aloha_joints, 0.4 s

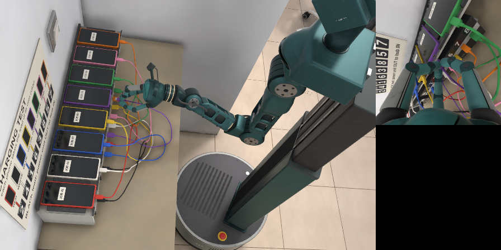R joints -11 -8 124 -141 18 -32, 533 138 141, 80 36 -47, -46 -13 -88, 4, tips 0 -3 147, 12 7 151, -12 7 151. Torso joints 663. Base. Camera 205 733 1228, 7 -49 -87, -89 -41 17
[-0.186, -0.135, 2.157, -2.466, 0.305, -0.551, 0.02, 0.000, -0.003, 0.147, 0.012, 0.007, 0.151, -0.012, 0.007, 0.151, 0.663, 0.000, 0.000, 0.000]

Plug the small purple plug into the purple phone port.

[-0.204, -0.121, 2.155, -2.579, 0.312, -0.444, 0.00, 0.000, -0.003, 0.146, -0.001, -0.001, 0.144, 0.002, -0.001, 0.143, 0.663, 0.000, 0.000, 0.000]
